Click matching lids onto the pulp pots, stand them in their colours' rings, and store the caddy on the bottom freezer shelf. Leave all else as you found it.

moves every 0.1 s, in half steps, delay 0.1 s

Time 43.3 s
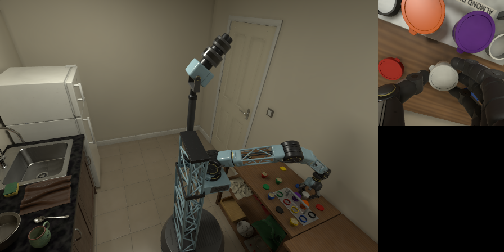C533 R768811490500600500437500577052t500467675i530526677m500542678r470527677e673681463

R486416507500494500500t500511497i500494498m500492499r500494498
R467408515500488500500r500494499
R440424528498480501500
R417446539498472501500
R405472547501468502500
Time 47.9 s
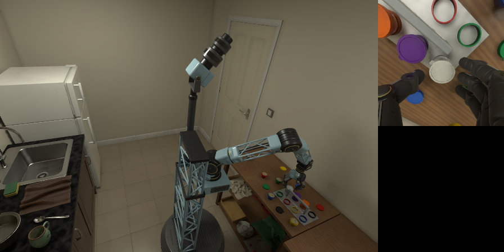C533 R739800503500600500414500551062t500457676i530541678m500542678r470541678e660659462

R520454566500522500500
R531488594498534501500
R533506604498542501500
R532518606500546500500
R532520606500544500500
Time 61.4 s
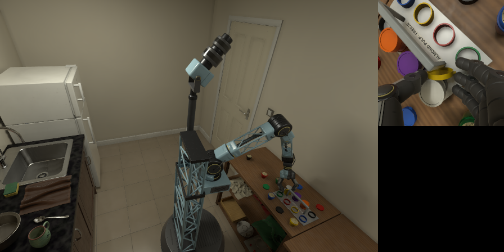C533 R730808499514591460414531540049t500462676i530535678m500535678r470535678e658654495

R496500502
R496500502t500497500
hold
R499500498498496501500
R498498496498488505500e501500488
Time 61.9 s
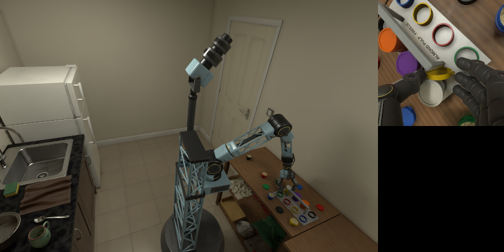C533 R730808499514591460414531540053t500460676i530537678m500537678r470536678e658653495

R498498496496486506500
Rt500501500
hold
R500500500
hold
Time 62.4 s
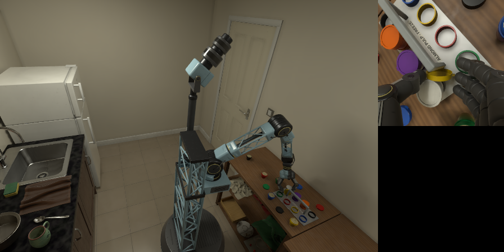C533 R730808498514590459410529533054t500460676i530537678m500537678r470536678e658653494

hold
hold
R500502500498498496500t500503500i500497500m500497500r500497500
R500504500499498494500t500505500i500495500m500496500r500496500
Rm500495500r500496500
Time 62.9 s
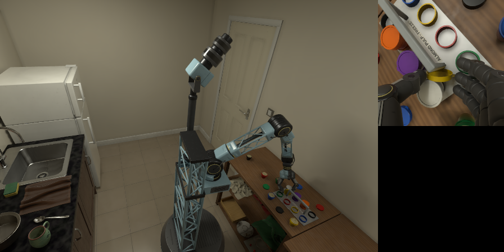C533 R730808498515590459410530533053t500461676i530536678m500536678r470536678e658653494

R500500500499500498500t500499500i500496500m500501500r500496500
Rt500501500i500501500m500501500r500500501
Rt500503499i500499500m500499500r500500501
Rt500506499m500497500r500499500
hold
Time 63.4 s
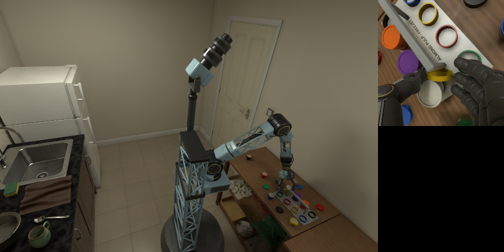C533 R730809498517589459411532532050t500461676i530532678m500535678r470533678e658653496

Rt500505499i500499500m500497500
R500500500t500505500i500498500
R495488503m500497500r500499500
R489474505
R487464506t500505499i500498500m500496499r500498499
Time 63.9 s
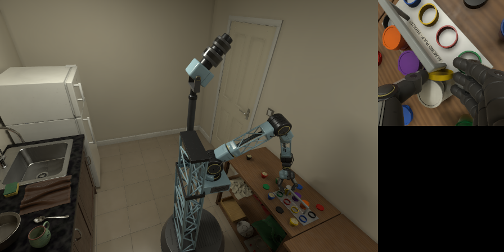C533 R730808498517589459411532532045t500465676i530530678m500534678r470531678e657652496

R487464506t500504499i500498500m500497499r500497499
R490464507i500497500m500497500r500497500
R490466507t500499501i500501501m500501501r500501501
R494480505t500502500i500499500m500499500r500500501
Rt500499501i500502500m500500501
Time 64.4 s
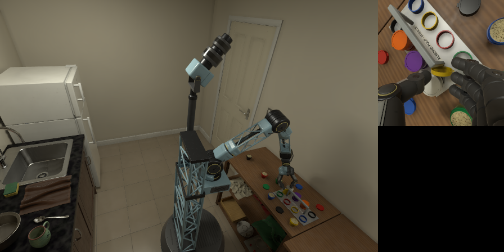C533 R726798500517589459411532532036t500470675i530527678m500529678r470529678e652646495

Ri500501500m500499500
hold
hold
R494498501506510490500t500503500i500497500m500496500r500497500
R488496503515520480500t500505500i500495500m500495500r500495500
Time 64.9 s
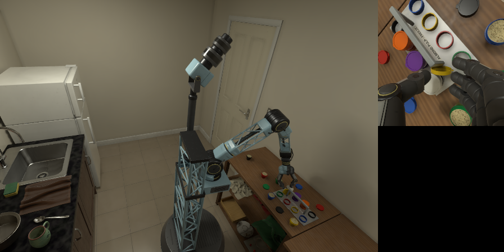C533 R726798500517589459411532532037t500469676i530529678m500529678r470529678e651645495

R485494505518524474500t500505500i500495500m500495500r500495500
R484496503518524474500t500505500i500495500m500495500r500495500
R485498505518526474500t500502500i500499500m500499500r500499500
R485496505518526474500t500505498i500497499m500497499r500497499
R485496505518524476500t500501500i500499500m500498500r500498500
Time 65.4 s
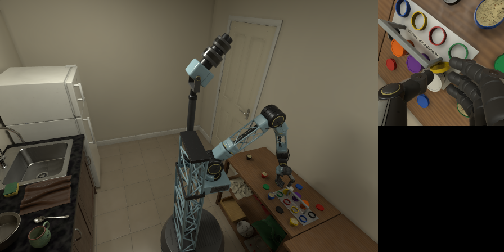C533 R723797501527590467426542552025t500474676i530523678m500523678r470523678e644639499

R486496504516522477500t500502500i500499500r500498500
R487498502514520478500t500509498i500496499m500495499r500495499
R490498502513518481500t500517494i500491497m500491497r500491497
R490500502512518483500t500499500i500500501m500499500r500499500
R492502502512518483500t500494502i500502501m500503501r500503501e491496513
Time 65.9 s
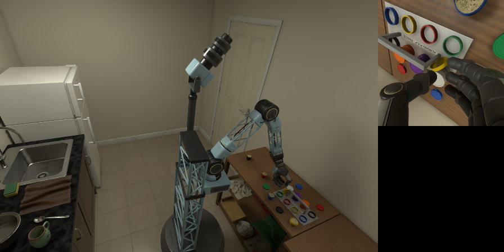C533 R720796503542587473450546573011t500483674i530518677m500517677r470517677e637635510

R492502502511518481500m500505502e501498484
R493502499513518481500e511498462
R494502501515518480500t500498501e514500456
R492504502516520477500
R492508502518522476500
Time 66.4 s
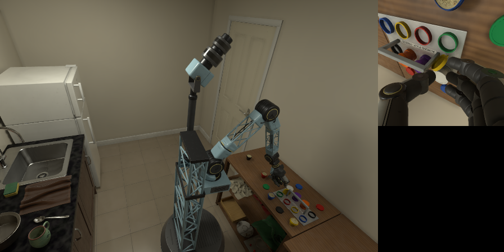C533 R718797503551582475471544585019t500478675i530520678m500520678r470520678e637634506

R494512501518526474500
R497516499519526471500
R500518500521526470500
R499522498521526470500
R501524497519526469500
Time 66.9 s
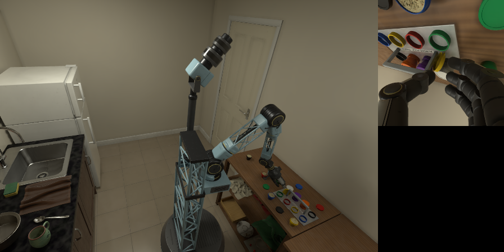C533 R717800503565572475501532595019t500477676i530520678m500520678r470520678e645640498

R501526497519526471500
R503524496518524474500
R503518496514520478500
R500510500507510488500
hold
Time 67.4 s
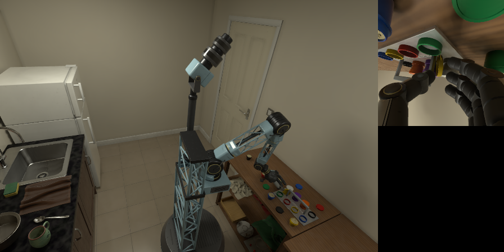C533 R718805503575559471528512595019t500477676i530520678m500520678r470520678e657652497

hold
hold
R513506494500502500500
R522510490
R524514489502502499500
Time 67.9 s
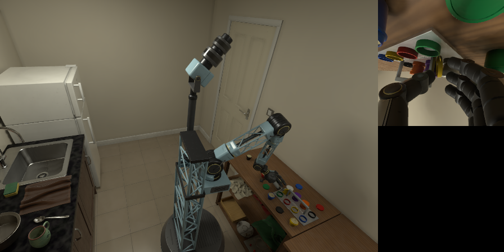C533 R719806502576558470529510595019t500477676i530520678m500520678r470520678e658653496

R521512492
R516512492
R514510493
R509506496
hold
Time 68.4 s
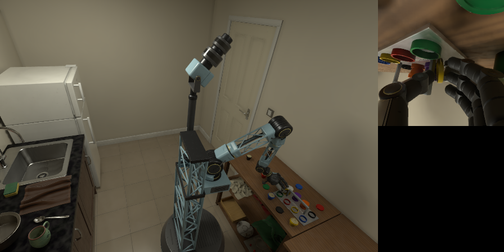C533 R724809500575558470530510595019t500477676i530520678m500520678r470520678e661657495

hold
R499498503t500501500i500499500m500498500r500499500
R497498504t500505500i500496500m500495500r500496500
Rm500495500
Rt500505500i500496500m500495500r500496500
Rt500505500i500496500m500496500r500496500
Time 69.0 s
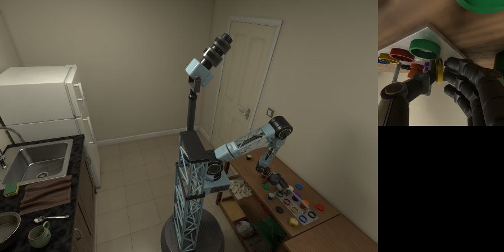C533 R724809500576558470530510595013t500480676i530518678m500516678r470517678e661657495

Rt500504500i500496500r500496500
Rt500502499i500500499m500498499r500500499
R500498500t500504498i500500499m500497498r500500499
R494488505t500506497i500499499m500495498r500499499
R485476511
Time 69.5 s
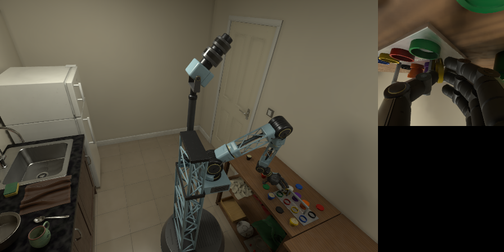C533 R724809500576558470530510595007t500484676i530514677m500514678r470514677e661657495

R479466517i500498500m500494498r500498500
R480464518
R485468525505506497500
R493470532512514492500m500493498r500499500
R502472541519522489500
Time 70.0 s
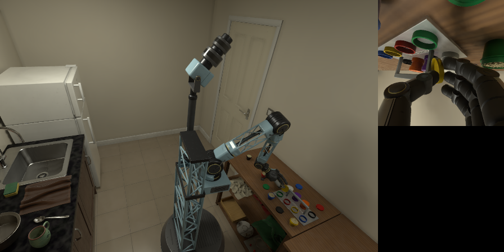C533 R720801505576558470531508595006t500485675i530512677m500515678r470512677e655650497

R508474545524526486500
R509476547526528485500i500499500
R511480546525528484500
R517484545525528484500
R520490542526528485500
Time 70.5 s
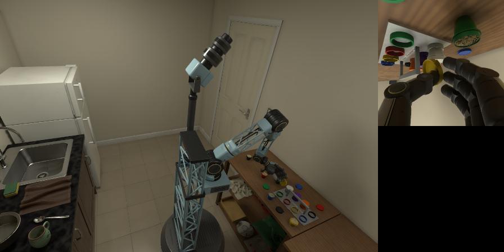C533 R721795516575556465552484584004t500486674i530512677m500513678r470511677e653649501

R523494535528528485500m500494498
R526498532527528483500
R529502528527528483500
R531504528527528483500
R532504527527528483500
